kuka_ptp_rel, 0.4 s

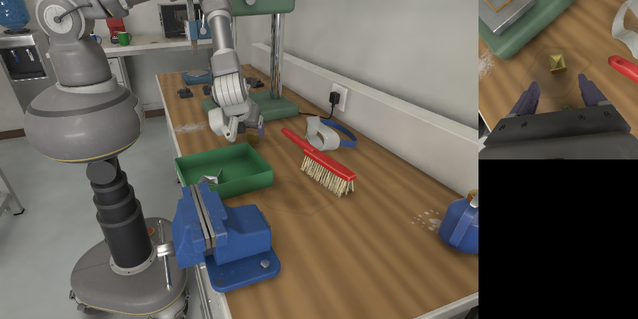R joints 10 71 -43 102 93 79 19, 463 -206 68, 37 52 -77, 82 -58 0, 76. Torso joints 204. Camera 204 -945 444, 25 82 -52, 95 -31 -3

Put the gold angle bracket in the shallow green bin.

PTP_REL {A1 -1.83, A2 2.03, A3 2.73, A4 -2.45, A5 1.91, A6 -2.64, A7 1.26}
GRIP(63.9)
